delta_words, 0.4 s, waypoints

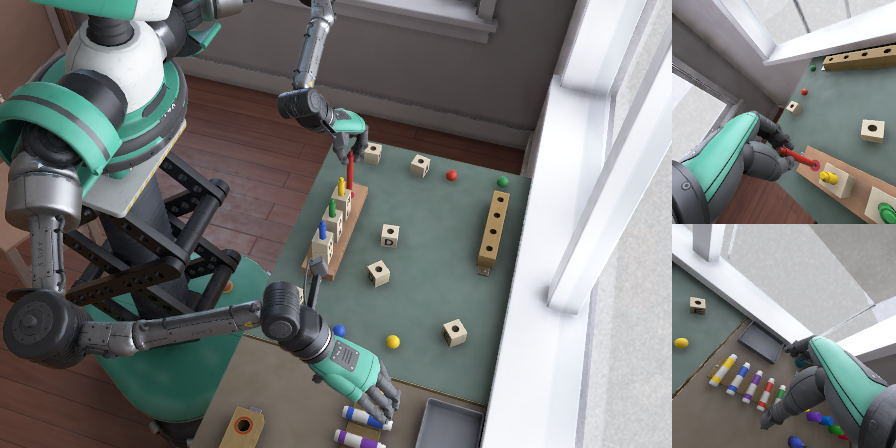R 37 965 458, 0 100 0, 95 0 -30, 96, tips 15 -12 123, 21 106 124, 4 106 125, -13 107 122, -28 104 102. L 38 1018 1007, 3 100 2, -81 3 -58, 5, tips 15 -35 124, 24 -57 126, 6 -54 126, -10 -41 61, -21 -40 55. Base. Camera 1157, 1 78 63, 100 -1 0

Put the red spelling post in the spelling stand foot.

R right 0t500500500 L left 1 down 6 near 3 tipaway 0 close 5t501494499i499504499m500502499r500500500l500500500 B500500500
